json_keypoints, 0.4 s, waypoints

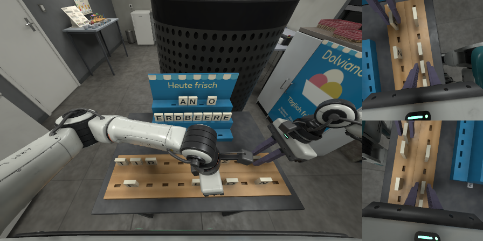R 355 -290 903, -1 30 -95, 100 2 0, 28. L 273 -116 903, 0 -31 -95, -100 -2 0, 28. Base. Head 0 48. Camera 149 0 1353, 67 0 -74, 0 -100 0
{"right": {"points": [355.9, -326.1, 1017.7, 331.2, -290.0, 903.5, 378.9, -289.1, 903.4]}, "left": {"points": [272.6, -78.4, 1017.5, 249.2, -116.1, 903.5, 296.9, -115.3, 903.5]}, "base": [0.0, 0.0, 0.000], "head": [0.000, 0.837]}

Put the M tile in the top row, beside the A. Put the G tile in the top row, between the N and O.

{"right": {"points": [355.8, -326.0, 1017.7, 345.0, -289.7, 903.4, 365.0, -289.3, 903.4]}, "left": {"points": [272.9, -78.3, 1018.5, 263.1, -115.8, 904.4, 283.1, -115.5, 904.4]}, "head": [-0.001, 0.837]}
